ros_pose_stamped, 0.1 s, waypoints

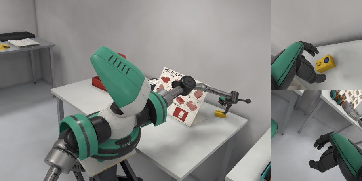R 481 -212 76, 0 0 -100, 17 99 0, 40, tips 15 19 124, 24 74 125, 6 74 125, -10 40 66, -22 39 60. L 149 896 83, -21 18 -96, 62 -74 -28, 68, tips 15 -5 125, 23 -89 126, 6 -88 126, -10 -41 66, -21 -39 60. Base. Camera 808 -581 858, -66 62 -42, 66 75 6
right_pose: {position: {x: 0.4806, y: -0.2123, z: 0.0765}, orientation: {x: 0.084, y: 0.996, z: 0.002, w: 0.001}}
right_gripper: {position: 0.0399}
right_thumb: {thumb_x: 0.0153, thumb_y: 0.0191, thumb_z: 0.1242}
right_index: {index_x: 0.0237, index_y: 0.0741, index_z: 0.1254}
right_middle: {middle_x: 0.0064, middle_y: 0.0739, middle_z: 0.1252}
right_ring: {ring_x: -0.0098, ring_y: 0.0401, ring_z: 0.0664}
right_little: {little_x: -0.0216, little_y: 0.0386, little_z: 0.0597}
left_pose: {position: {x: 0.1491, y: 0.8960, z: 0.0834}, orientation: {x: -0.929, y: -0.341, z: 0.069, w: 0.123}}
left_gripper: {position: 0.0679}
left_thumb: {thumb_x: 0.0151, thumb_y: -0.0054, thumb_z: 0.1245}
left_index: {index_x: 0.0233, index_y: -0.0886, index_z: 0.1257}
left_middle: {middle_x: 0.0061, middle_y: -0.0881, middle_z: 0.1256}
left_ring: {ring_x: -0.0099, ring_y: -0.0406, ring_z: 0.0661}
left_little: {little_x: -0.0213, little_y: -0.0391, little_z: 0.0598}
base: {forward: 0.0000, left: 0.0000, turn_left: 0.000}

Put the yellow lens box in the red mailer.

right_pose: {position: {x: 0.4806, y: -0.2123, z: 0.0758}, orientation: {x: 0.086, y: 0.996, z: 0.003, w: 0.001}}
right_thumb: {thumb_x: 0.0153, thumb_y: 0.0183, thumb_z: 0.1244}
right_index: {index_x: 0.0236, index_y: 0.0739, index_z: 0.1255}
right_middle: {middle_x: 0.0063, middle_y: 0.0741, middle_z: 0.1253}
right_ring: {ring_x: -0.0099, ring_y: 0.0400, ring_z: 0.0659}
right_little: {little_x: -0.0212, little_y: 0.0394, little_z: 0.0600}
left_pose: {position: {x: 0.1432, y: 0.9006, z: 0.0778}, orientation: {x: -0.931, y: -0.337, z: 0.067, w: 0.121}}
left_gripper: {position: 0.0676}
left_thumb: {thumb_x: 0.0152, thumb_y: -0.0052, thumb_z: 0.1245}
left_index: {index_x: 0.0233, index_y: -0.0890, index_z: 0.1252}
left_middle: {middle_x: 0.0061, middle_y: -0.0883, middle_z: 0.1257}
left_ring: {ring_x: -0.0099, ring_y: -0.0409, ring_z: 0.0662}
left_little: {little_x: -0.0209, little_y: -0.0384, little_z: 0.0597}
base: {forward: 0.0000, left: 0.0002, turn_left: 0.000}
